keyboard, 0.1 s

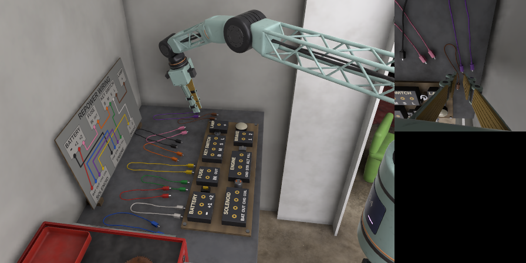R -58 954 1443, 28 96 -4, 28 -4 96, 22. Base. Camera 1027, -3 61 79, 100 6 0

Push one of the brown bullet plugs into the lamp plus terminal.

B -14 0 0.0
